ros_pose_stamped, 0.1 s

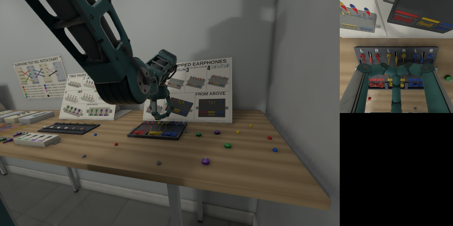R 285 442 41, 0 0 -100, 47 -88 0, 0, tips 0 -8 135, 7 4 136, -7 4 137. Base. Camera 195 -172 255, 20 93 -30, 97 -24 -10
pose: {position: {x: 0.2848, y: 0.4415, z: 0.0407}, orientation: {x: -0.971, y: -0.240, z: 0.000, w: 0.002}}
gripper: {position: 0.0000}
thumb: {thumb_x: 0.0000, thumb_y: -0.0079, thumb_z: 0.1354}
index: {index_x: 0.0071, index_y: 0.0041, index_z: 0.1361}
middle: {middle_x: -0.0069, middle_y: 0.0040, middle_z: 0.1366}
base: {forward: 0.0000, left: 0.0000, turn_left: 0.000}

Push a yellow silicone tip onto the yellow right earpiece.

pose: {position: {x: 0.2874, y: 0.4462, z: 0.0368}, orientation: {x: -0.970, y: -0.240, z: -0.016, w: 0.017}}
thumb: {thumb_x: 0.0000, thumb_y: -0.0066, thumb_z: 0.1345}
index: {index_x: 0.0049, index_y: 0.0024, index_z: 0.1341}
middle: {middle_x: -0.0039, middle_y: 0.0024, middle_z: 0.1344}
